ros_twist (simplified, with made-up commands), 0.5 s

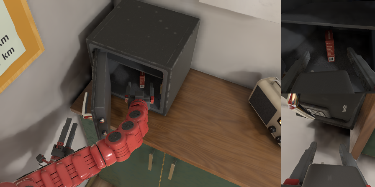R 505 289 68, 91 36 22, 25 -4 -97, 48. L 787 158 112, 81 50 -30, 53 -85 0, 80. Camera 206 -238 975, 50 34 -79, 57 -82 0

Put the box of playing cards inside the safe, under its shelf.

right_twist: {linear: {x: 0.001, y: -0.001, z: 0.000}, angular: {x: 0.00, y: 0.00, z: 0.00}}
right_gripper: {position: 0.048}
left_twist: {linear: {x: -0.067, y: -0.038, z: 0.009}, angular: {x: 0.00, y: 0.00, z: 0.00}}
left_gripper: {position: 0.080}
